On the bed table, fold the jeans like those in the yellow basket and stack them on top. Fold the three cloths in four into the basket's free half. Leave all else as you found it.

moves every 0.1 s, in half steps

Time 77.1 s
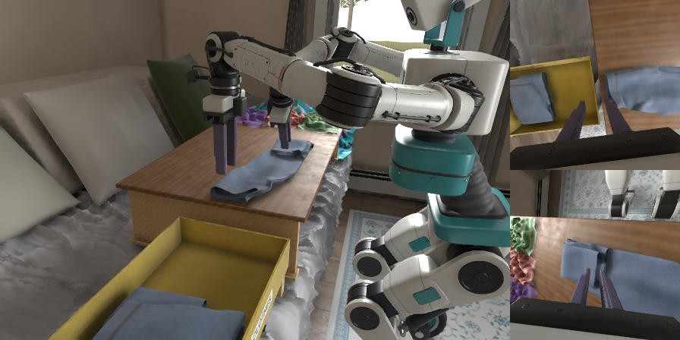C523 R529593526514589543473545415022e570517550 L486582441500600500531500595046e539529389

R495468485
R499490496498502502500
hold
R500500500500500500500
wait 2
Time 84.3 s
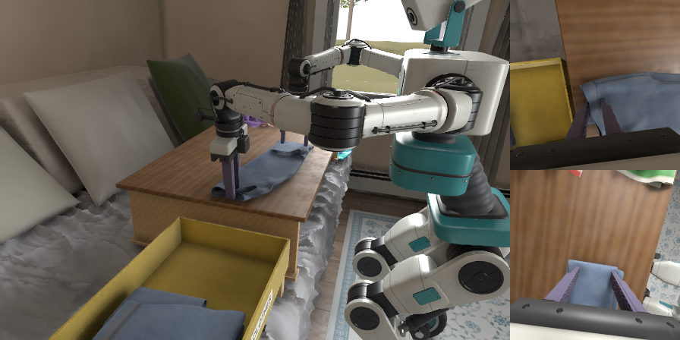C523 R539605557500600501595500469074e596528604 L489607459504599513531486594027e536539393

L502508509
R500504500 L503508507500500498493
L502508509
L503510507498500500492
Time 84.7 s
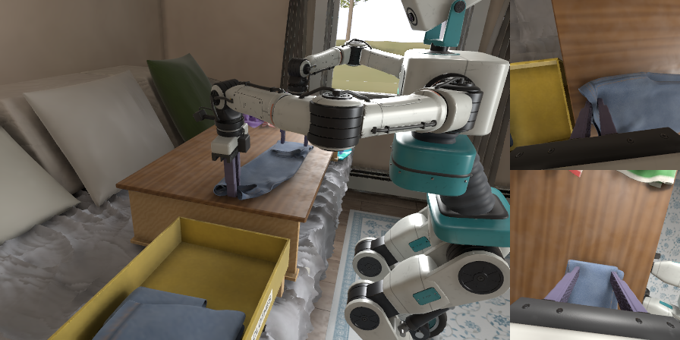C523 R539605557500600501595500469074e596528604 L490607460504599514531485594015e535540394

R500506502 L503508507
L503510507500500500494
L503510505500500498494
L504510503498500498494
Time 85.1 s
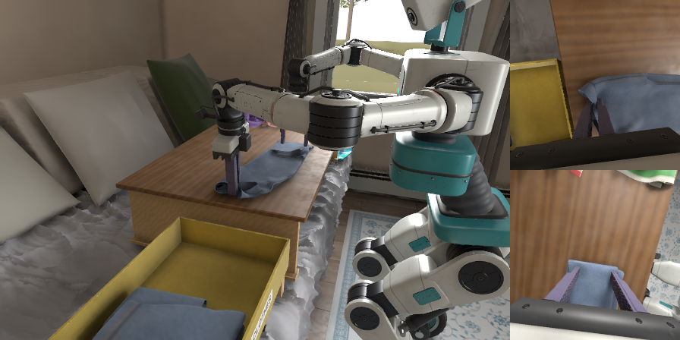C523 R539605557500600501595500469074e596528604 L490606461503599514531486594011e535539394

L502508502
hold
hold
R503484507498500500503 L502502502
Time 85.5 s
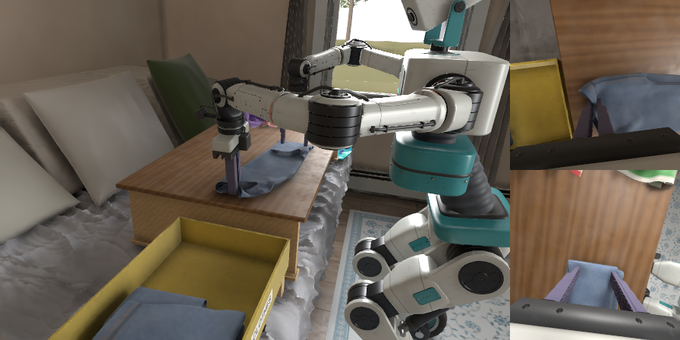C523 R539605557500600501595500469074e596528604 L490606461504599513531486594010e535539394

R504464511498500500505 L502494500
R502454511500500500500 L502490498
R502456509 L499490496
R502464509 L497486495
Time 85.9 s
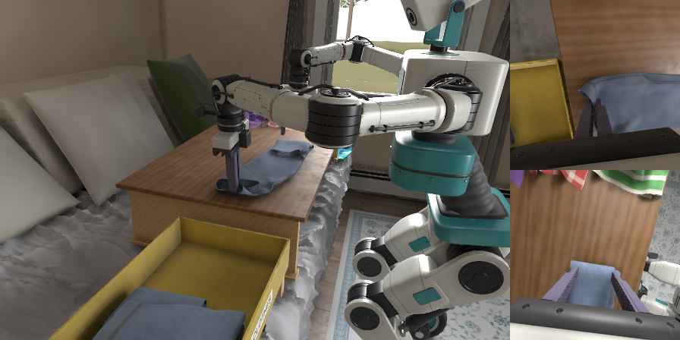C523 R540596560500600500595500469079e599525606 L490604461504599513531486594008e535539394

R501472506 L497486495
R500480502498500500500 L496490491
R498484500494500501500 L493492482
R498488502491500502500 L489492473
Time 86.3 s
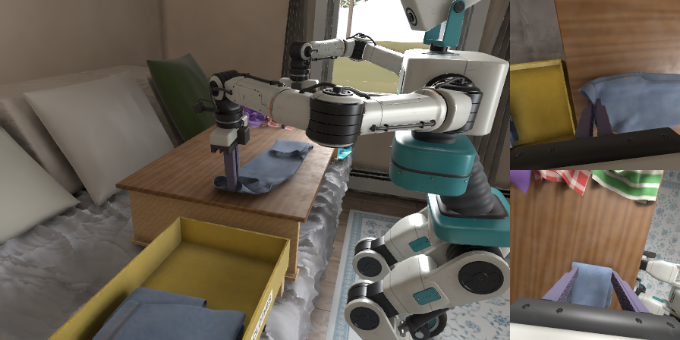C523 R540591560500600498595499469079e600524606 L489602459504599513531486594008e536538394

R498490502493500503500 L484494465
R496492501493500503500 L480494456
R494492501491500502500 L477494451
R496492501491500502500 L475494447
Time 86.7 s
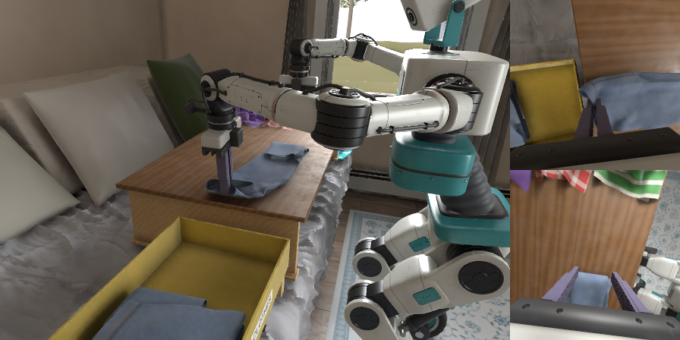C523 R539589561498600492595500469079e603524608 L485600450504599513531486594008e537538390

R496492501493500503500 L474496442
R494494501493500503500 L473496438e511496484
R494496501491500502500 L471494438e508490489
R498498502491500502500 L473492440
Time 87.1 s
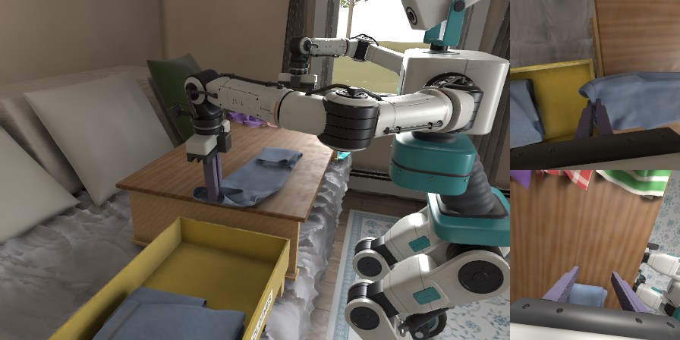C523 R538588561496599486595500469079e604525610 L479599437504599513531486594008e539537387

R500500502494500501500 L473492440
L469490435504500501500
L466490431506500499500
L467488427507500497500
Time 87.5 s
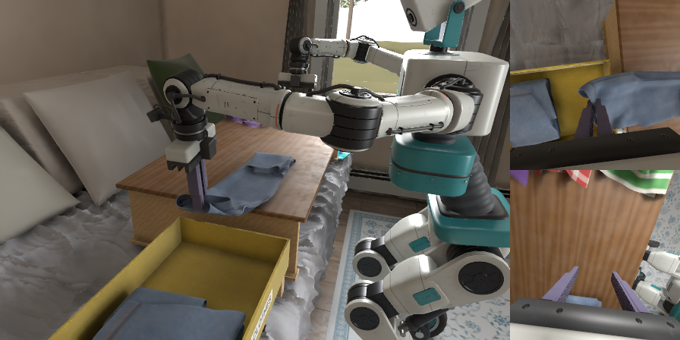C523 R537587561495599483595500469079e605526610 L473597422505599516531483594008e540537387

L467486429507500497500
L473484440507500497500
L481480458507500497500
L489474482
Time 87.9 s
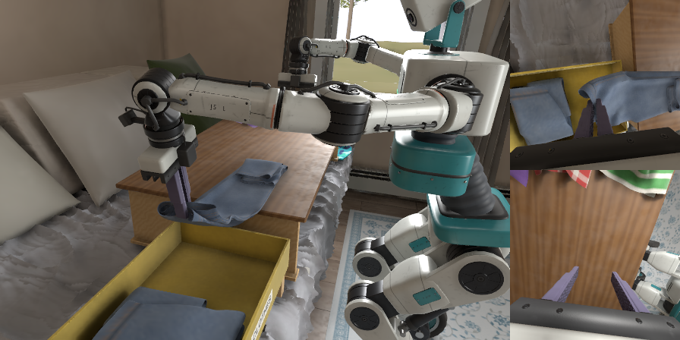C523 R537588561495599484595500469079e605526610 L467593409508597523530476592008e536536393

L498468500498500502500
L502460509
L504456513496498501500
L507454520e504474499
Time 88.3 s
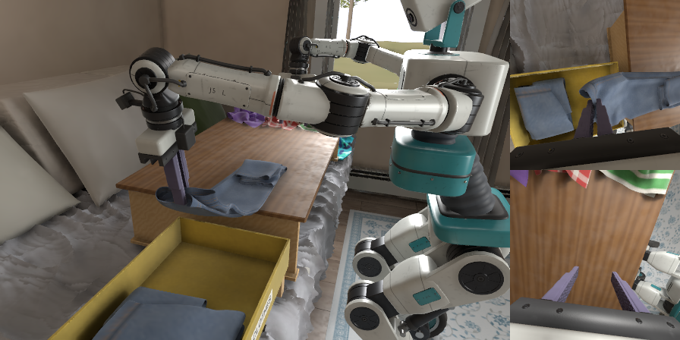C523 R537587561495599484595499469079e605526610 L467585411507598521530478593008e536533393

L508454522496500501500
L509456526493500503500
L510458534489500502500
L514456543487500504500
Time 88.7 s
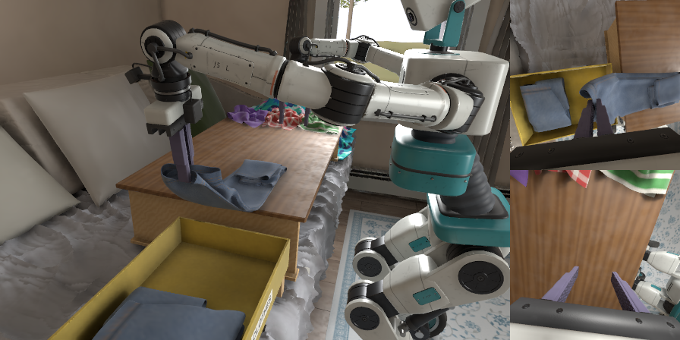C523 R537588561495599484595499469079e605526610 L469575417505599515530484594008e537528393

L517456552487500504500
L520464557487500504500
L519472561487500504500
L521480561485500503500
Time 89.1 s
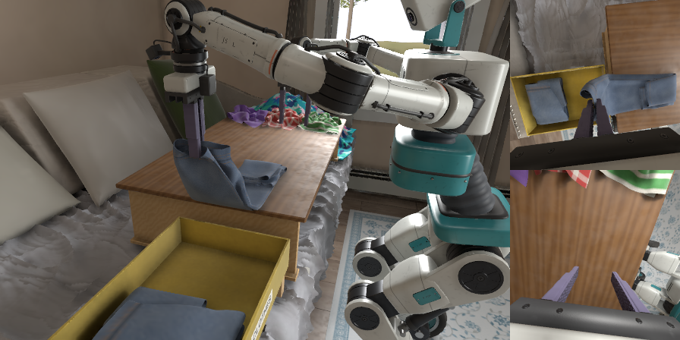C523 R537588561495599484595499469079e605526610 L473567429502600505530495595008e536524396

L521486563485502505500e494482523
L522490567483502505500e492480531
L523492571483500505500e488480543
L524494576483500505500e491470549
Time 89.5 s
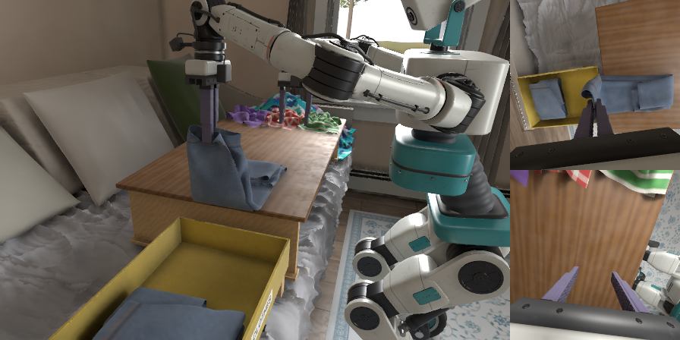C523 R537588561495599484595499469079e605526610 L478565444497600492531509595008e534520403

L525496572483500505500e494464552
L516496544e498476532
hold
hold
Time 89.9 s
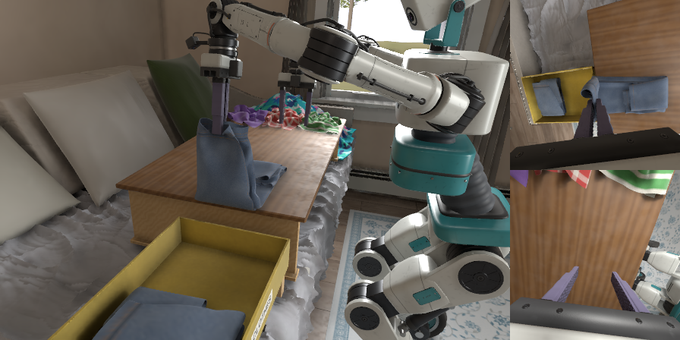C523 R537588561495599484595499469079e605526610 L481564454495599484530517594008e533515410

hold
L500500502
hold
L500500500498500500500
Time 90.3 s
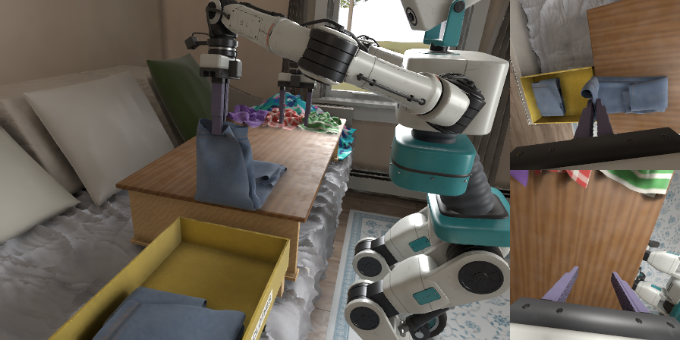C523 R537588561495599484595499469079e605526610 L481564454495599484530516594008e533515410

hold
hold
hold
hold
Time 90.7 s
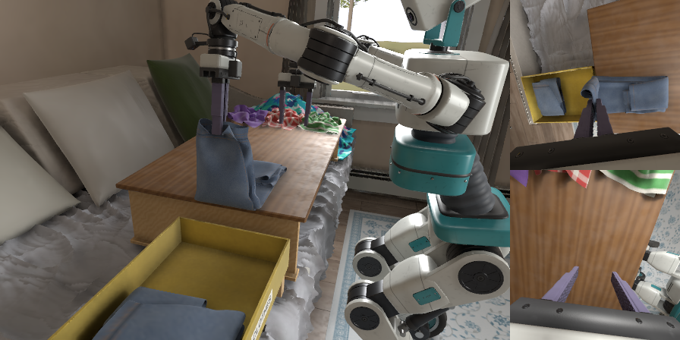C523 R537588561495599484595499469079e605526610 L481564454495599483530517594008e533515410

hold
hold
R503498519496500501500 L508508532495500503500
R503498537493500503500 L517516562489500504500
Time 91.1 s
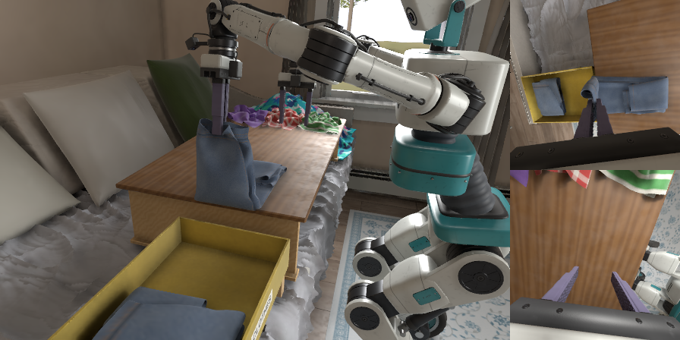C523 R538587563495598483595499469079e607526611 L482565456495598482530518594008e533515412

R502500543491500504500 L521520575487502504500e494482564
R502498535491500502500 L517520570489500504500e498480565
R501496525493500503500 L516522564489500504500e496494566
R501498516493500503500 L516528564489500504500
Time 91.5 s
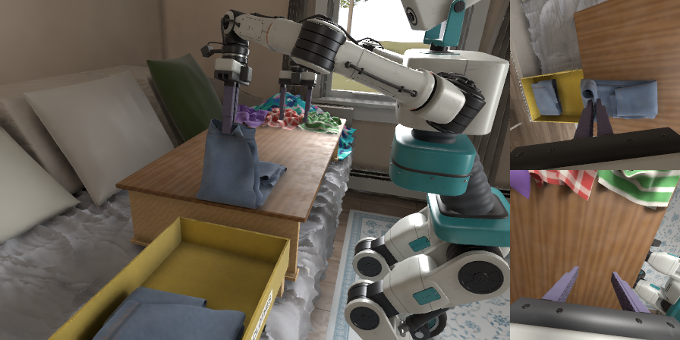C523 R538587570492597477595500469079e612529614 L486570472492596473530528591008e531512427

L517530562491500504500
R502500502 L517532560491500502500
R500500500 L516536558493500503500
L514538556493500503500
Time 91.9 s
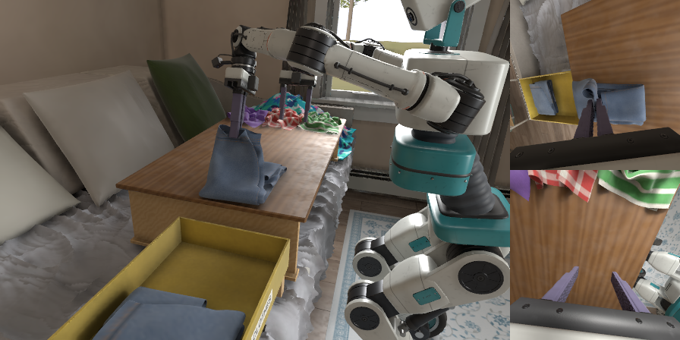C523 R538587572492596475595500469079e614529615 L489577485490594467529535589008e531516441

L515538552493500503500
L514538547493502503500
L512536543e507518548
L513534541e508514542
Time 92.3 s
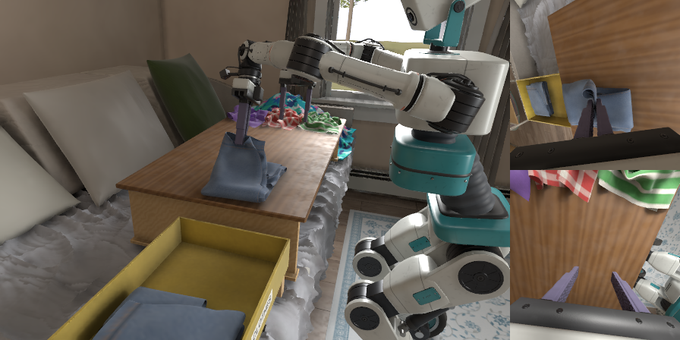C523 R538587572492596475595500469079e614529615 L492586496488592462529540587008e532521453

L511530539500500502500
L512530535
L511530530
L507528526498500500500
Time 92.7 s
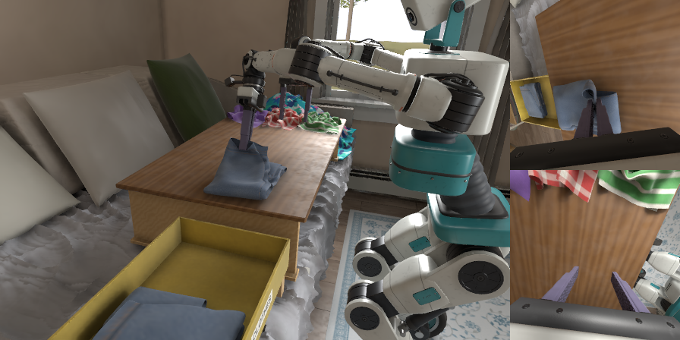C523 R538587572492596475595500469079e614529615 L495593504488592462528540587008e534525461

L505518517
hold
hold
hold
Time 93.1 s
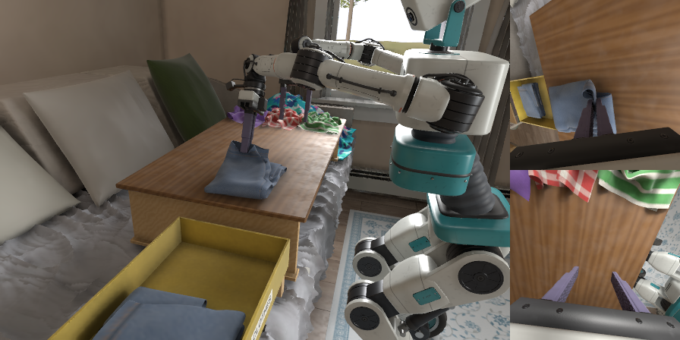C523 R538587571492596475595500469079e614529615 L496595506488591461528541587008e535527464

hold
L502500500500500502505
L502500502500500500512
hold
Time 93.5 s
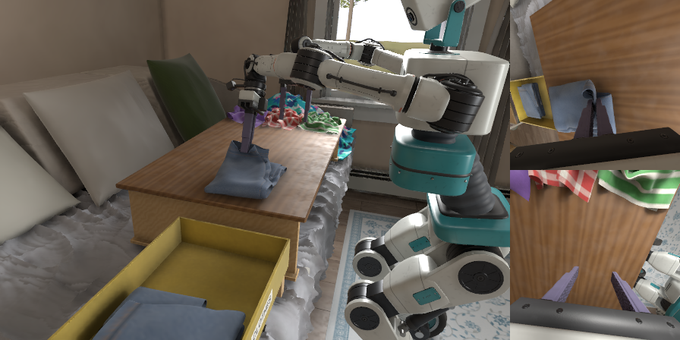C523 R538587572492596475595500469079e614529615 L496595506488591461528541587008e535527464

L502502502500500500522
L503502505
L503500507
L502490509504500499500
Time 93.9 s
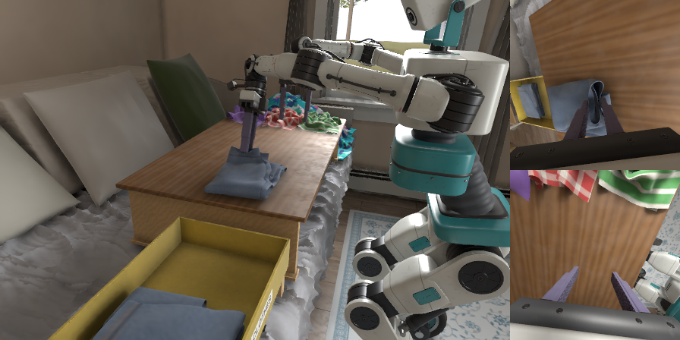C523 R538587572492596475595500469079e614529615 L496595507488591461529541587030e536527465

L504480511511500498500
L503468515513500496500
L505462517513500496500
L505460515511500496500
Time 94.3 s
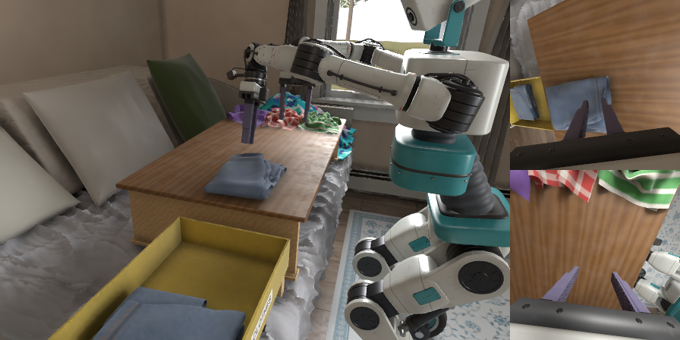C523 R538587572492596475595500469079e614529615 L497588511490595470529532590030e535524462

L504464509511500496503
L502472502515500495500
L497478493520500493507e487480451
L495480481520500493500
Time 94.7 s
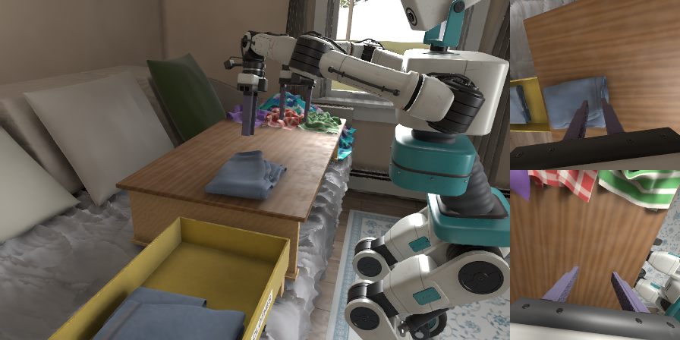C523 R538587572492596475595500469079e614529615 L497582510493598482531519593037e533520456

L497478473520500493509
L494482464520500493500
L492484456520498492504
L492484446520500492500
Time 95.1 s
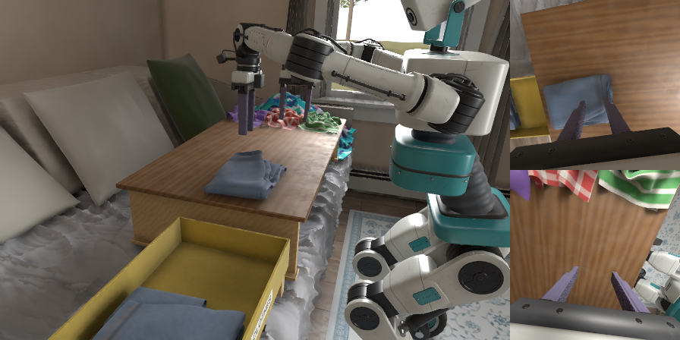C523 R538587572492596475595500469079e614529615 L496578501499600497531503595044e530519439

L489484437520500493503
L487486430520500493500
L486490424520500492503
L485494418520500492500e514516403
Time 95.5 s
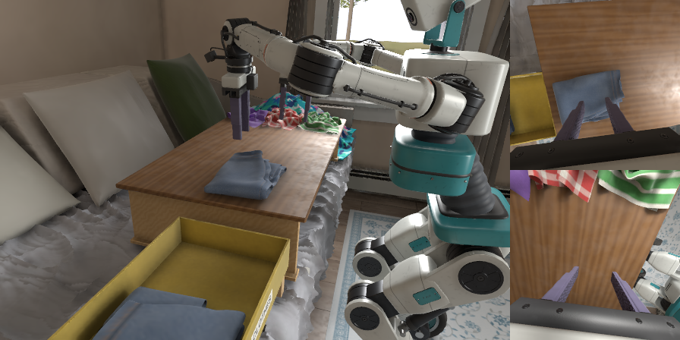C523 R538587572492596475595500469079e614529615 L493575485504599513531486594050e530522417

L485494418518500493500e518514414
L491496448511500496500e514510448
hold
L500500500
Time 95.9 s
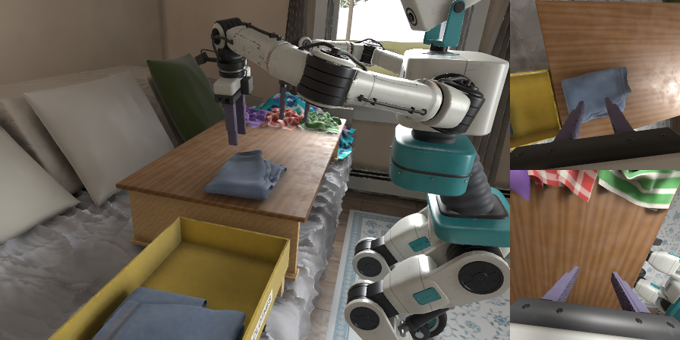C523 R538587572492596475595500469079e614529615 L491574476506598520530479593050e533524404

hold
R499500496 L499500496500500500505
R491504482498500502500 L495502475510496500500
R482508468493500503500 L491502450520494500510
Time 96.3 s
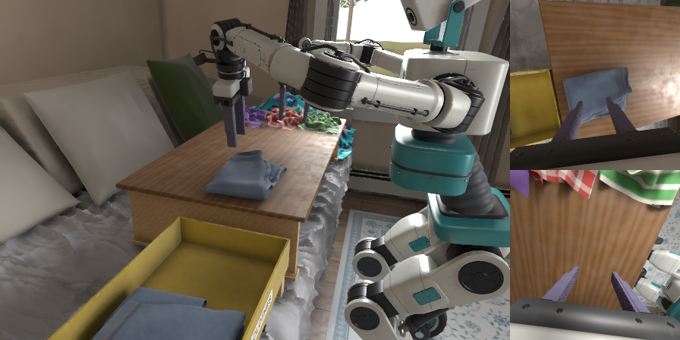C523 R537588569491596473595500469079e613530615 L491574472505597525529474592060e534525401

R477510459493500503500 L489504437527494499500
R475512459493500503500e478502490 L491504439527492499505
R477512459494500501500e474500487 L493504442526492501500
R479512459494500501500e479506490 L493508442524492500505
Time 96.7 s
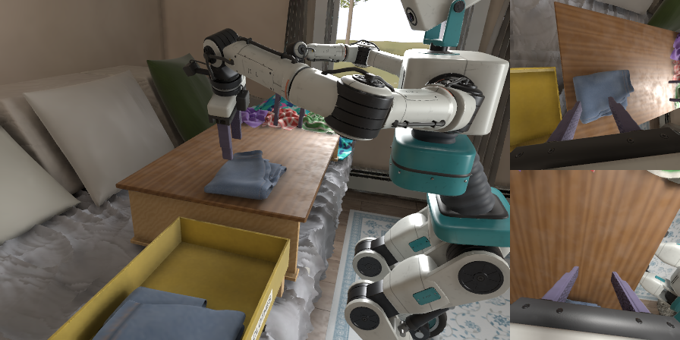C523 R532590560490594469595500469079e607530612 L489575459503589545524456587070e542531384

R479514459491500502500e479508490 L493510442525494499500
R479514461491500502500 L494508444525494499505
R479514459493502503500 L494510446525492499500
R479514458493502505500 L494510446526492501505
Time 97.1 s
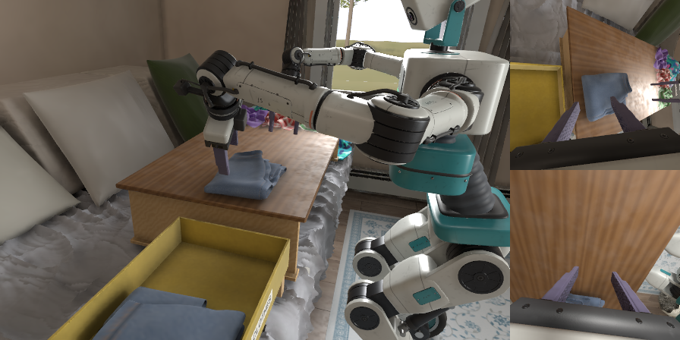C523 R527593551488592463595500469079e602532610 L487577446501579561519440578080e552537373

R481514460493500503500 L496512446526492501500
R481516458493500503500 L497514449525494499500
R481518458 L496518446527494499500
R481520458 L498522443531492500500
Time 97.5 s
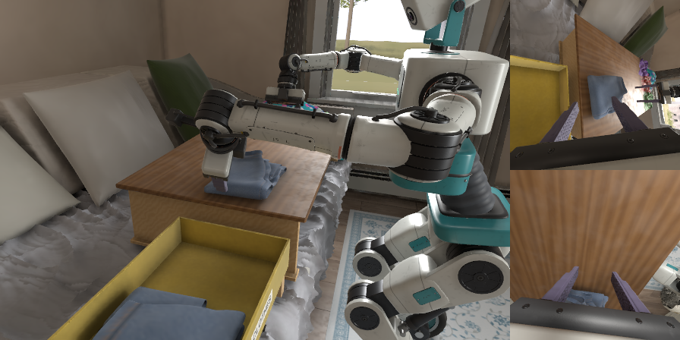C523 R523597542487591460595500468079e598535607 L487581434497565576515425564079e560540366

R482522456 L499528441533490500500
R482524454 L501534441531490500500
R482524456 L500536445531492500500
R483522458 L501534453529492499500
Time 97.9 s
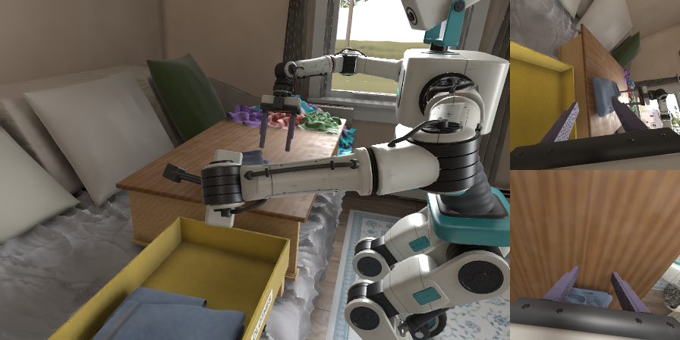C523 R519602531487591460595500468079e591537601 L487588422491544589511411545079e566543363

R487514471 L499524473520494500500
R495506485 L500510492512496500500e502520502
R498504491e493496495 L501508496510498500500e506528501
R496502489 L501510492508498500500e508534501
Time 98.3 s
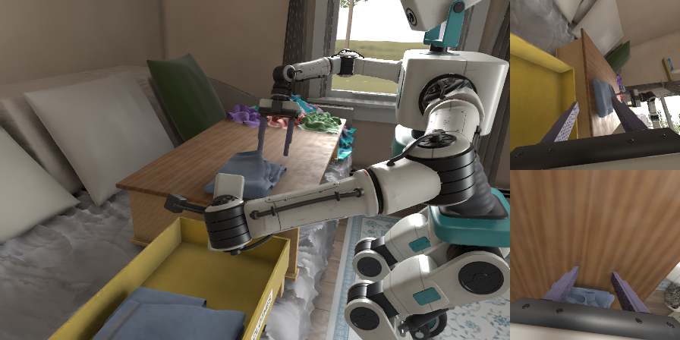C523 R517604528487591460595500468079e588538598 L487591419489534593510407535079e566548363

R494502489 L501508494508498500500e506526501
R498506491 L501508494510496500500e504526501
R496504487 L499508494508496500500e506524501
R493504480 L501514494
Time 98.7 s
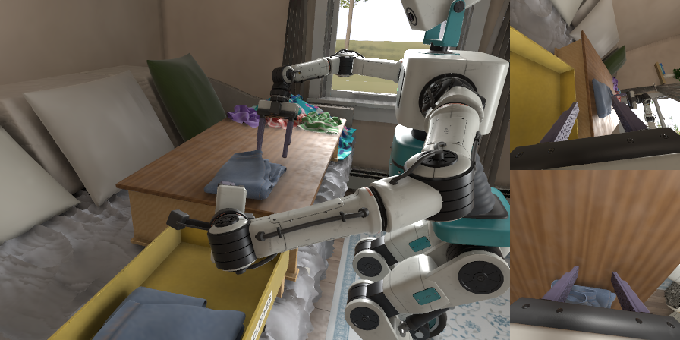C523 R516605525487591460595500468079e586537597 L487593417486529595509405530079e568553363

R492504476 L500514498
R492504476 L500514500
R494502479 L500512500
R493502482 L500508500e497518504
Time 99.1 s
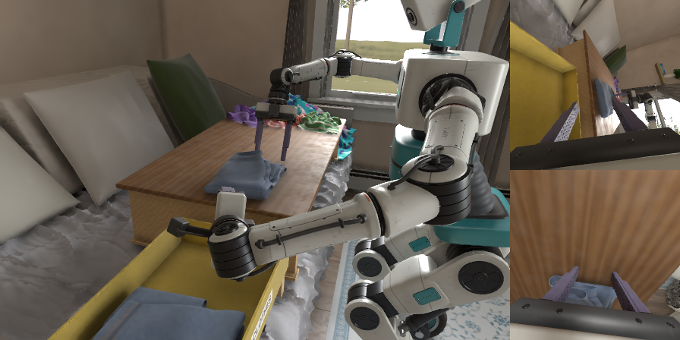C523 R515605520487591460595500468079e583538593 L487596417487529595509405530079e567555363

R494502487 L500506500
hold
hold
hold
R495498485
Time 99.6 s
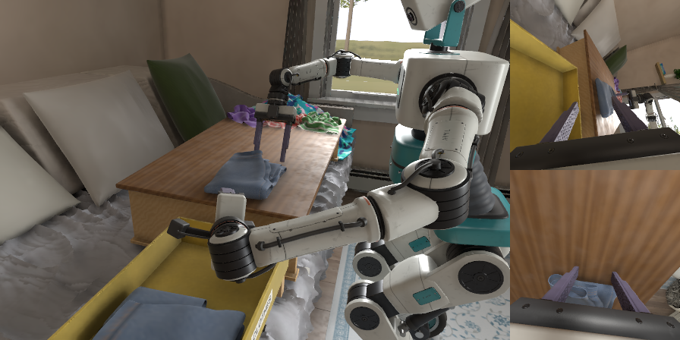C523 R514606519487591460595500468079e582538592 L487596417486529595509405530079e568557364

R491498470
R489500463500498500500
R488500465
R488500465
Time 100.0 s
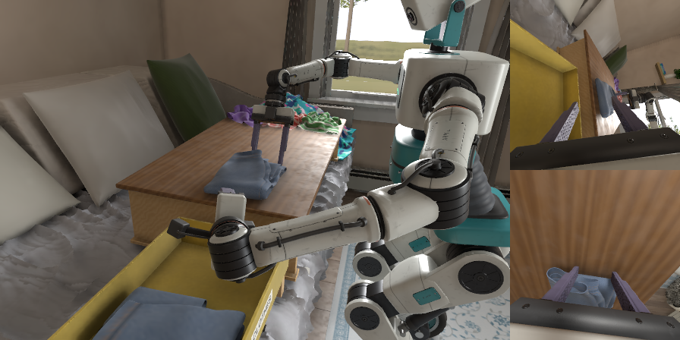C523 R512606512487591460595500469079e578538586 L487596417486529595509405530079e568557364

R488500465
R489500463
R488500465
R488500465
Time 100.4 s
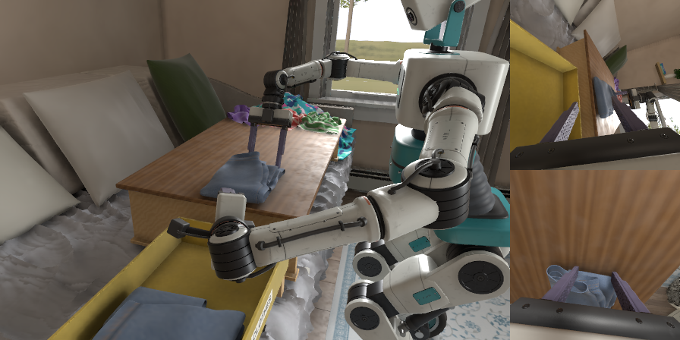C523 R510606504487591460595500469079e575538580 L487596417486529595509405530079e568557364

R488500465
R489500463
R488500465
R488500465
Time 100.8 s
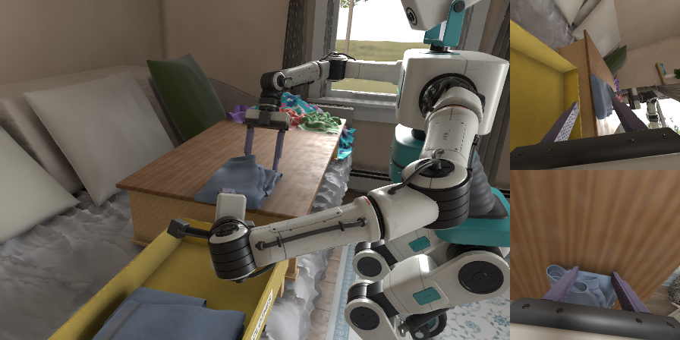C523 R507606496487591460595500469079e571539573 L487596417486529595509405530079e568557364

R488500465
R490500466
R490500468
R493500480
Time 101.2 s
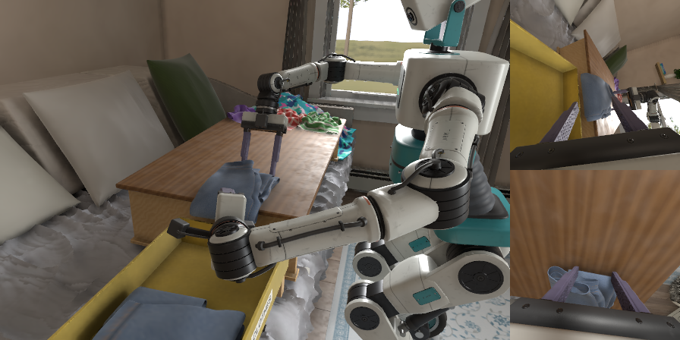C523 R505606489487591460595500469079e569539566 L487596417486529595509405530079e568557364

R497500493
hold
hold
hold
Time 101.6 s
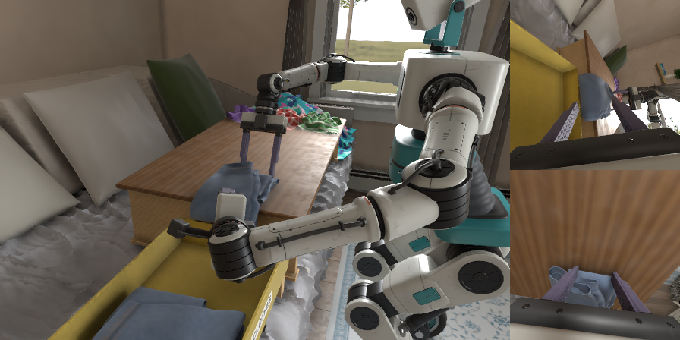C523 R504606488487591460595500469079e569539565 L487596417486529595509405530079e568557364

hold
hold
hold
hold
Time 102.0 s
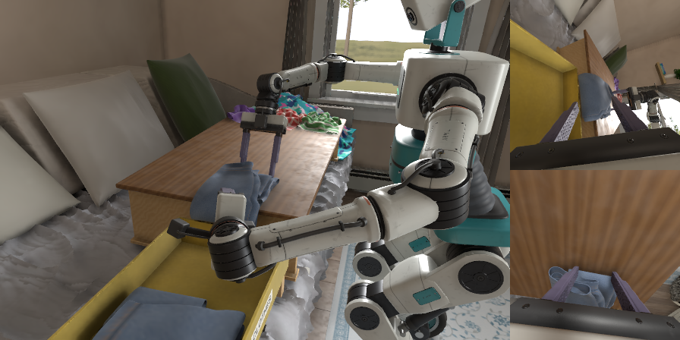C523 R504606488487591460595500469079e569539565 L487596417486529595509405530079e568557364

L499502504
L499506506
L500508508
L500508508
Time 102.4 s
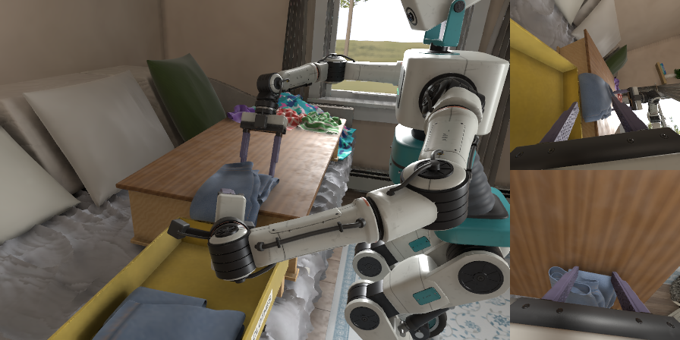C523 R504606488487591460595500469079e569539565 L487597419487529595509405530079e567558364

L499508508
L499508508
L499508508502500500500
L499508508
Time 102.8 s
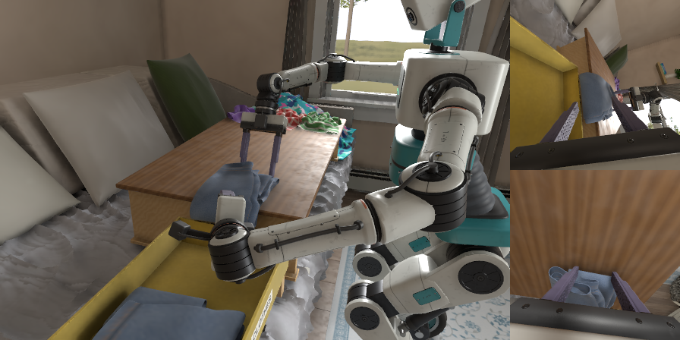C523 R504606488487591460595500469079e569539565 L486599420486528595509405530079e567559365

L499508508500500500503e499516504
L499508508
L500508508
L499508508
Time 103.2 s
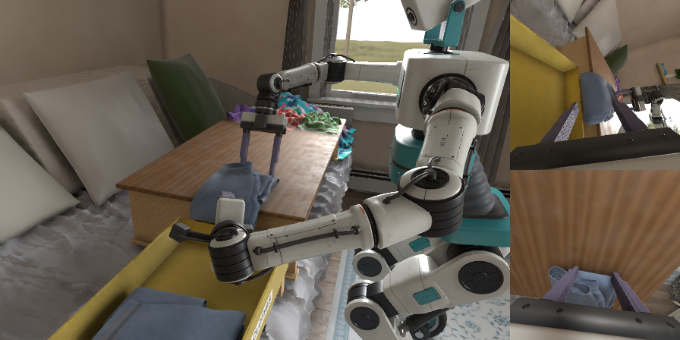C523 R504606488487591460595500469079e569539565 L486601422486528595509405530079e567561365

L499508508
L499508508
L499508508
L499508508e497518506
